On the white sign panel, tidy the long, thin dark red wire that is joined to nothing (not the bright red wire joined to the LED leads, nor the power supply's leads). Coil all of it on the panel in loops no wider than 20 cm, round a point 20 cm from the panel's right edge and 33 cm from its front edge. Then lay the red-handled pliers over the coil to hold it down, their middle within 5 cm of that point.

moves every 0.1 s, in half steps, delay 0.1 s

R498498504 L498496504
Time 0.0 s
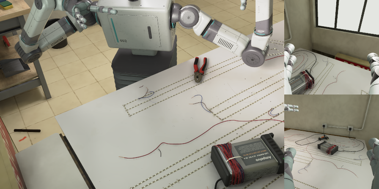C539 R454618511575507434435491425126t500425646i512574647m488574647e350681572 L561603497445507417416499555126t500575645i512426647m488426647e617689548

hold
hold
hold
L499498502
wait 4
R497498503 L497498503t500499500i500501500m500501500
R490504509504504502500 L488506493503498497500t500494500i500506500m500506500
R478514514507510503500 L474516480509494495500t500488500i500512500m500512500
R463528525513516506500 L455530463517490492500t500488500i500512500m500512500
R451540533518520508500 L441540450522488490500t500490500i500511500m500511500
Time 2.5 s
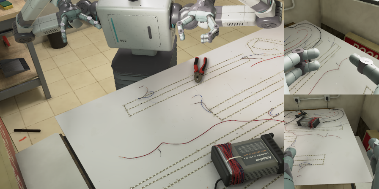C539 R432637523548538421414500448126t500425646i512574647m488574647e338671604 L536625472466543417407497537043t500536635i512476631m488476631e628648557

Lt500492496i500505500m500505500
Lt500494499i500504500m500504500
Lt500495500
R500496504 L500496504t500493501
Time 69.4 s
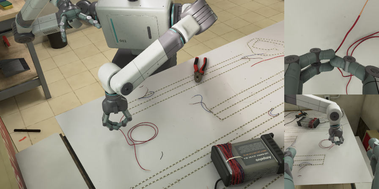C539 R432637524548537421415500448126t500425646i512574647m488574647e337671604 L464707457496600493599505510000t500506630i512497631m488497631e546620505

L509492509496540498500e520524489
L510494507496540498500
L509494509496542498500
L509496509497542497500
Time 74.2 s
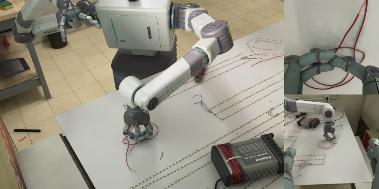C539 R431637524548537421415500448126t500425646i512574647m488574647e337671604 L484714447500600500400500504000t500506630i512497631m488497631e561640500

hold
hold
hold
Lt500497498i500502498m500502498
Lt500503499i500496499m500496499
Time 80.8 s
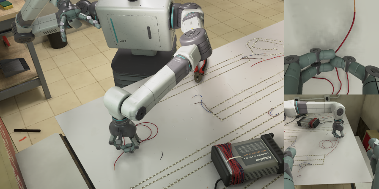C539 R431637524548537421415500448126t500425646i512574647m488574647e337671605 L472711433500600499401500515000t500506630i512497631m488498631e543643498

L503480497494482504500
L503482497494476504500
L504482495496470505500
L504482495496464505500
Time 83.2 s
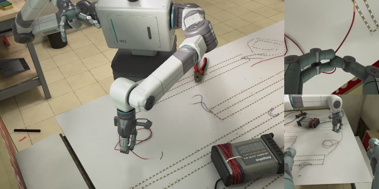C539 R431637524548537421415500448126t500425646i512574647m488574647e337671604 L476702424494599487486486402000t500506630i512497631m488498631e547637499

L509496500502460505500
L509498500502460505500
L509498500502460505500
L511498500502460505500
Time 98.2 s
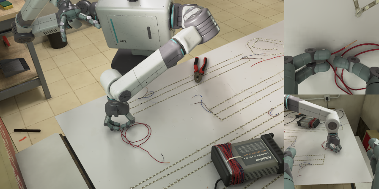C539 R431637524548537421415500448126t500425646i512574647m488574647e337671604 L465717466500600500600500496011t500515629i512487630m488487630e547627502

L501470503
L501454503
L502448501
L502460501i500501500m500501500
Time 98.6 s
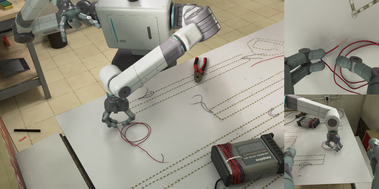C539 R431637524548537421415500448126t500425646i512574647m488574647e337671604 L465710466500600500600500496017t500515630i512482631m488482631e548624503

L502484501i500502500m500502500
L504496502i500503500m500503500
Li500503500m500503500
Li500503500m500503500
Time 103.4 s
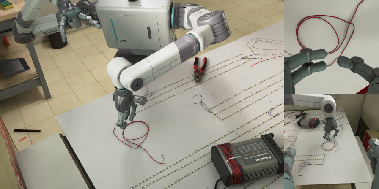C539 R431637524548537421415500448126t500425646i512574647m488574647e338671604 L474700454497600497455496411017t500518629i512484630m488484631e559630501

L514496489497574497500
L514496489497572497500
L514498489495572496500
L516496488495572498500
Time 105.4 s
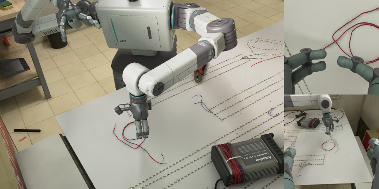C539 R432637524548537421415500448126t500425646i512574647m488574647e337671604 L487699440496599490486509599017t500518629i512484630m488484631e566637501

L515498487496570494500
L514498489496564494500
L510498493496550494500
L506496496497534497500
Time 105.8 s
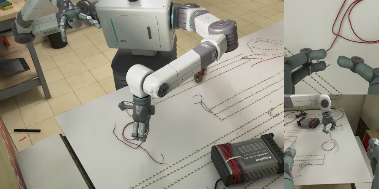C539 R432637524548537421415500448126t500425646i512574647m488574647e337671604 L489699437496599489535512593017t500518629i512484630m488484631e567639501

L504496500499518497500
hold
hold
hold
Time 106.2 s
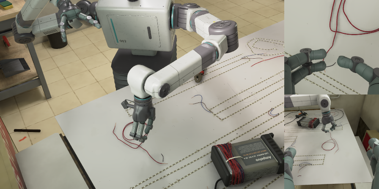C539 R432637524548537421415500448126t500425646i512574647m488574647e337671604 L490699437496599489549512586017t500518629i512484630m488484631e567639501

L502514501504500500500
L501534498508502497500e475514491
L502556496513504495500
L502560496515504496500
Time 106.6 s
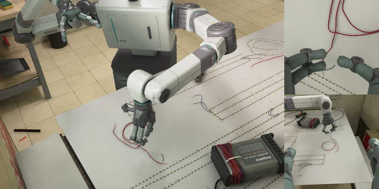C539 R432637524548537421415500448126t500425646i512574647m488574647e337671604 L490704436498600492550508586017t500518629i512484630m488484631e566641500

L503556499512502497500
L503542499505502498500
L501532503
L503526503
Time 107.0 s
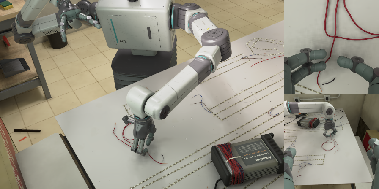C539 R432637524548537421415500448126t500425646i512574647m488574647e337671604 L490716436500600500552500585017t500518629i512484630m488484631e561647498

L503516503
hold
hold
Lt500495500i500504500m500505500
hold
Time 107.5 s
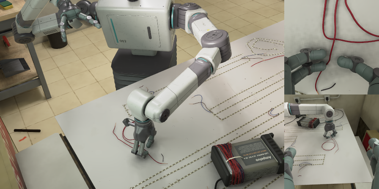C539 R432637524548537421415500448126t500425646i512574647m488574647e337671604 L490718436500600499552501585015t500517629i512484630m488485630e561648498

Lt500495500i500505500m500505500
Lt500497500i500504500m500505500
Lt500497501i500504501m500505501
Li500504501
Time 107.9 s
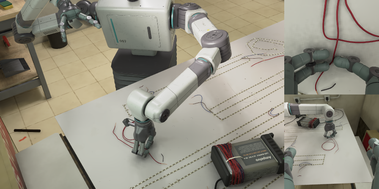C539 R432637524548537421415500448126t500425646i512574647m488574647e337671604 L490718436500600499552501585004t500511629i512490630m488491630e561648498

Lt500497500i500505500m500505500
Lt500496500i500505500m500505500
Lt500496500i500505500m500505500
L502500501t500496500i500505500m500505500
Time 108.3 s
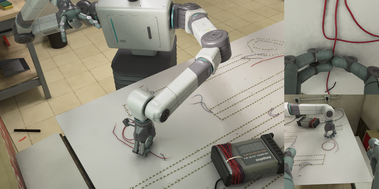C539 R432637524548537421415500448126t500425646i512574647m488574647e337671604 L490718436500600499552501585000t500508629i512495631m488496631e561648498

Lt500496500i500505500
Lt500495500
Lt500499499i500501499m500502499
Lt500497498i500503498m500504498
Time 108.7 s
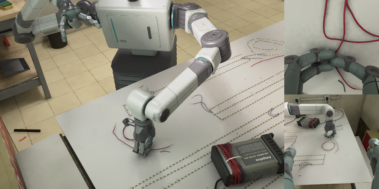C539 R432637524548537421415500448126t500425646i512574647m488574647e337671604 L490718436500600499552501585000t500506630i512497632m488497631e561648498

Lt500496497i500504498
Li500504498
Lt500496498
hold
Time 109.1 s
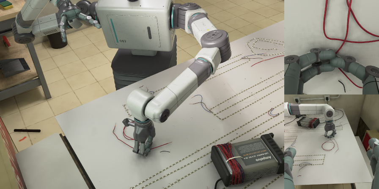C539 R432637524548537421415500448126t500425646i512574647m488574647e337671604 L490718436500600499552501585000t500506630i512498631m488499631e561648498

hold
L504480502
L504462502
L501458503
L500470504500498500500
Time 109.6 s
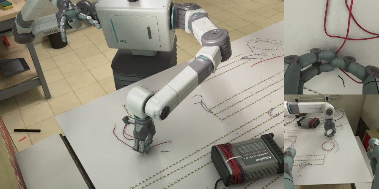C539 R432637524548537421415500448126t500425646i512574647m488574647e337671604 L490713436500600499552501585000t500506630i512498631m488499631e561646499

L495484507500488500500
L492494508500478500500
L489498510500468500500
L488498512500462500500
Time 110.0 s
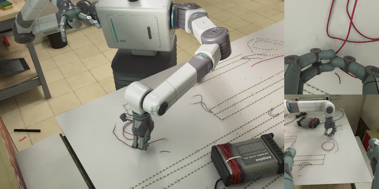C539 R432637524548537421415500448126t500425646i512574647m488574647e337671604 L489711437500600499540501592000t500506630i512498631m488499631e560645499

L485496513500460500500
L484496512500460500500
L483498514500460500500e481496498
L480498515500460500500e480492500
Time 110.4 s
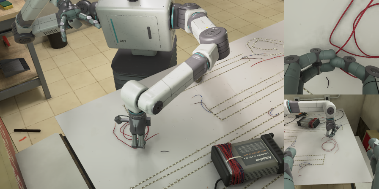C539 R432637524548537421415500448126t500425646i512574647m488574647e337671604 L485711439500600500512500599000t500506630i512498631m488499631e559644498

L480498515500460500500e481498498
L481500513499460502500e482502496
L481502513499462502500
L481498513500464500500
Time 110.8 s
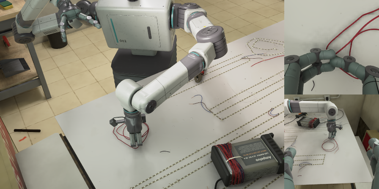C539 R431637524548537421415500448126t500425646i512574647m488574647e338671604 L481712441500600499484501599000t500506630i512498631m488499631e556643498

L482500516500468500500
L485500515500470500500
L485502513500472500500
L487502514500474500500
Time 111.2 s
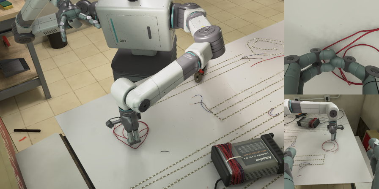C539 R431637524548537421415500448126t500425646i512574647m488574647e338671604 L477712444500600499463501593000t500506630i512498631m488499631e554643498

L488504512500474500500
L491504509499476502500
L494506508499478502500
L498506505500482500500
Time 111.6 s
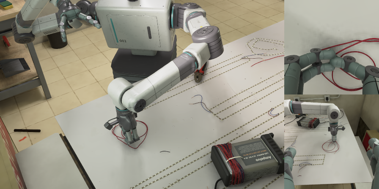C539 R431637524548537421415500448126t500425646i512574647m488574647e338671604 L475714446500600499447501585000t500506630i512498631m488499631e553643498

L500504504500490500500
hold
hold
hold
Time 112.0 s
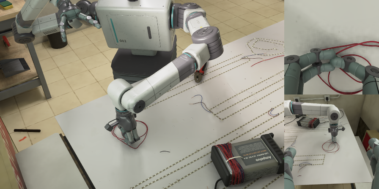C539 R431637524548537421415500448126t500425646i512574647m488574647e338671604 L474715446500600499443501582000t500506630i512498631m488499631e553643498

L502496501t500494496i500506497m500505497
Lt500489492i500509494m500509494
Lt500487490i500511493m500511493
hold
Lt500487490m500510493
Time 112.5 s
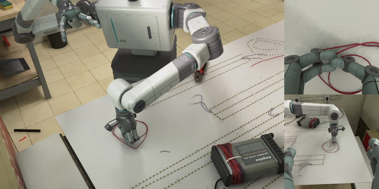C539 R431637524548537421415500448126t500425646i512574647m488574647e338671604 L474714446500600499443501582000t500505629i512498630m488501630e553643498

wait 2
Lt500490492i500508494m500506495
L504496502t500503498i500494498m500493499
Lt500518500i500483500m500481501
Lt500524501i500478500m500476501
Lt500522502i500480501m500481501
Lt500512501i500486501m500485501
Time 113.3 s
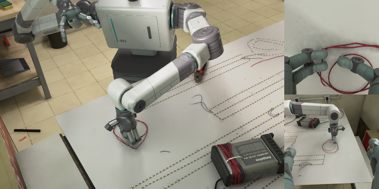C539 R431637524548537421415500448126t500425646i512574647m488574647e338671604 L474714446500600499443501582028t500525630i512480630m488480630e553643498

Lt500504500m500492500
Lm500495500
hold
L501496503
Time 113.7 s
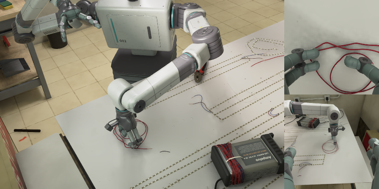C539 R431637524548537421415500448126t500425646i512574647m488574647e338671604 L474714446500600499443501582039t500529630i512473631m488473631e553643498

L501494503
L502492501
L502492501
hold
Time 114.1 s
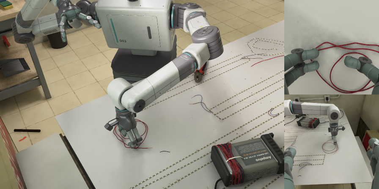C539 R431637524548537421415500448126t500425646i512574647m488574647e338671604 L474714446500600499443501582040t500529630i512472631m488472631e553643498

L501492503
L504490502
L504488502
L504490502
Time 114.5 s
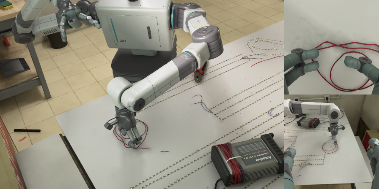C539 R431637524548537421415500448126t500425646i512574647m488574647e338671604 L474712446500600499443501582040t500529630i512472631m488472631e553643498

L501490503
L501490503
hold
hold
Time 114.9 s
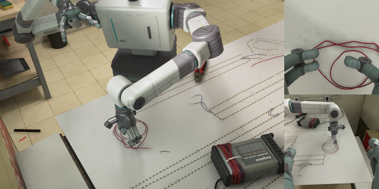C539 R431637524548537421415500448126t500425646i512574647m488574647e338671604 L474711446500600499443501582040t500529630i512472631m488472631e553642498

hold
L504478502t500495500i500503500m500503500
L501462503500506500500t500496500i500501500m500501500
L496456505497526501500t500492497i500505498m500505498
L492466508497550501500t500496500i500504500m500504500
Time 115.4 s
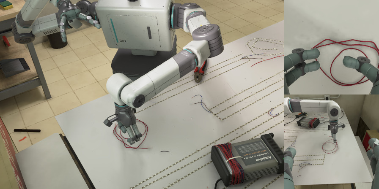C539 R431637524548537421415500448126t500425646i512574647m488574647e338671604 L474708446500600499444501583035t500526630i512474631m488474630e553641498

L490478509496566500500t500498500i500505500m500505500
L489486510496570500500t500500501i500504501m500504501
L487488510496572500500t500499501i500505501m500504501e493496501
L489490510496572500500t500498500i500504500m500504500
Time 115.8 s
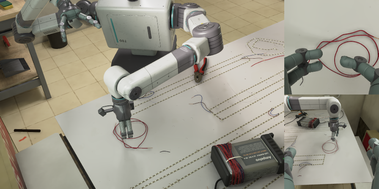C539 R431637524548537421415500448126t500425646i512574647m488574647e338671604 L472703448499600497483503598027t500522629i512478630m488478630e553639499

L489490510494572499500t500501500i500501500m500501500
L489492510494570499500t500495497i500505498m500505498
L488494508494570499500t500499500i500501500m500501500
L490496509496564500500t500498499i500502499m500502499
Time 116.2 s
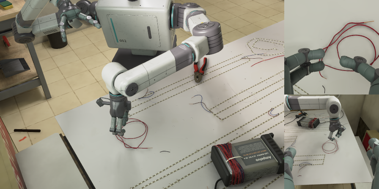C539 R431637524548537421415500448126t500425646i512574647m488574647e338671604 L469701449497600494539507592020t500520628i512483630m488483630e553639499

L492496508496548498500t500500502i500499501m500499501
L497496507496534498500t500500501
L498496505498516499500
Li500499500
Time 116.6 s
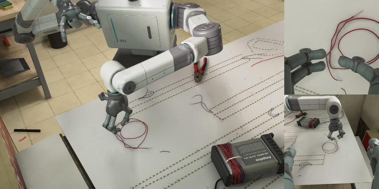C539 R431637524548537421415500448126t500425646i512574647m488574647e338671604 L467701450496600492564509576019t500519629i512483630m488483630e553639499

hold
hold
L500514504503502499500t500505500i500494500m500494500
L498530510506504496500t500507500i500493500m500493500
L496548514510506493500
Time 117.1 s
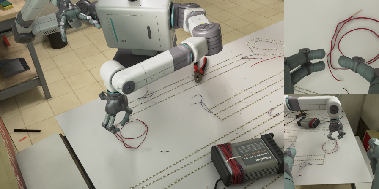C539 R431637524548537421415500448126t500425646i512574647m488574647e338671604 L466702451496600493566508575022t500520630i512481631m488481631e552640498

L495550511511506496500
L498548510508504497500
L502536505m500499500
L503526503
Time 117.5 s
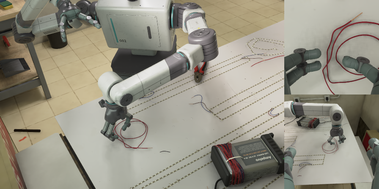C539 R431637524548537421415500448126t500425646i512574647m488574647e338671604 L465712453499600500569501572033t500526629i512475631m488476631e549645497

L501524503500500500500
L501514503
hold
hold
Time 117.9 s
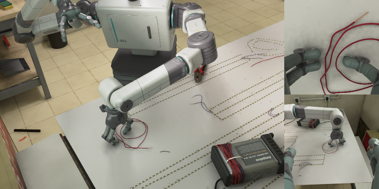C539 R431637524548537421415500448126t500425646i512574647m488574647e338671604 L465718453500600500569500572034t500526630i512475631m488475631e548648497

Lt500494500i500505500m500505500
L502498501
Li500505500m500505500
Lt500497500i500505500m500505500
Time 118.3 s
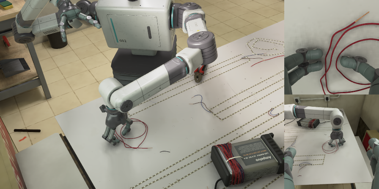C539 R431637524548537421415500448126t500425646i512574647m488574647e338671604 L465718453500600500569500572025t500522629i512479631m488479631e548648497

Li500505500m500505500
Lt500498500i500505500m500505500
Lt500497500i500505500m500505500
Lt500496500i500505500m500505500
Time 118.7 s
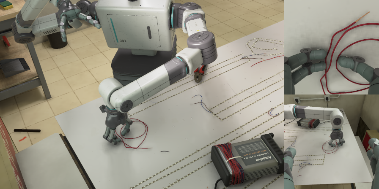C539 R431637524548537421415500448126t500425646i512574647m488574647e338671604 L465718453500600500569500572018t500519630i512485631m488484631e548648497

Lt500496500i500505500m500505500
Lt500496500i500505500m500505500
Lt500496500i500505500m500505500
Lt500496500i500505500m500505500
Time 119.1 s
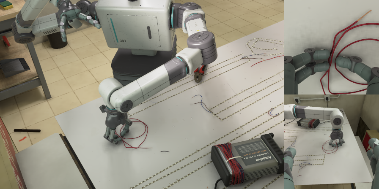C539 R431637524548537421415500448126t500425646i512574647m488574647e338671604 L465718453500600500569500572006t500514630i512491631m488491631e548648497

Lt500496500i500505500m500505500
Lt500496500i500505500m500505500
Lt500495500i500505500m500505500
Lt500495500i500505500m500505500
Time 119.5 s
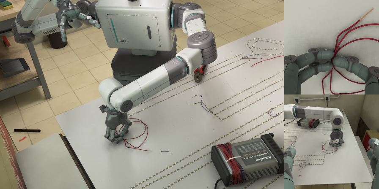C539 R431637524548537421415500448126t500425646i512574647m488574647e338671604 L465718453500600500569500572000t500510630i512496631m488496631e548648497

Lt500495500
Lt500497498i500503498m500503498
Lt500492494i500508495m500507495
Lt500487490i500511492m500511492
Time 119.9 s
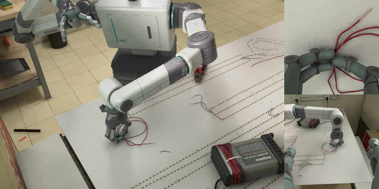C539 R431637524548537421415500448126t500425646i512574647m488574647e338671604 L465718453500600500569500572000t500509630i512497632m488497631e548648497

Lt500486490i500512492m500512492
L504500502
Lm500509494
hold
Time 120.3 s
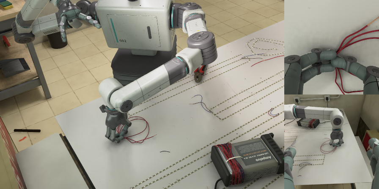C539 R431637524548537421415500448126t500425646i512574647m488574647e338671604 L465718453500600500569500572000t500508629i512499630m488499630e548648497

hold
hold
L501500503
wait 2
L501490494
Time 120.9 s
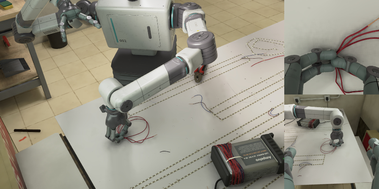C539 R431637524548537421415500448126t500425646i512574647m488574647e338671604 L465718453500600500569500572000t500508629i512499630m488499630e548648497

L501482483500496500500t500485488i500512492m500512492
L499482467500492500500t500484487i500513491
L500490456500488500500
L498496449500486500500
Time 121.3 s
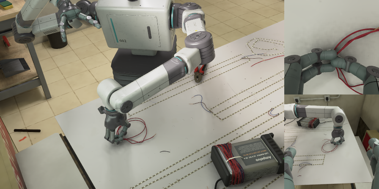C539 R431637524548537421415500448126t500425646i512574647m488574647e338671604 L465716447500600500565500576000t500507629i512500630m488499629e544648497

L497498448500486500500m500513492
L497496448499486502500
L498496451497488501500t500484488
L499496462497490501500e455542504
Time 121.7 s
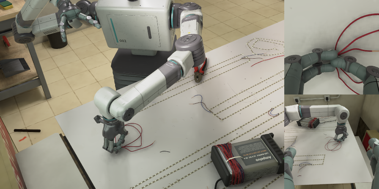C539 R431637524548537421415500448126t500425646i512574647m488574647e338671604 L464715437499600501558500581000t500507629i512501629m488500630e537650497

L502500481498492499500e468546503
Lt500484487i500512492
hold
hold
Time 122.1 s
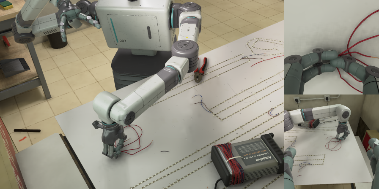C539 R431637524548537421415500448126t500425646i512574647m488574647e338671604 L464716433500600500555500584000t500506629i512501629m488500630e532656498

L501496503
hold
L503496499497500503500t500487490i500509494m500510493
L506496492494500504500t500490493i500507496m500508496
L508496486489498506500t500492495i500505498m500506497
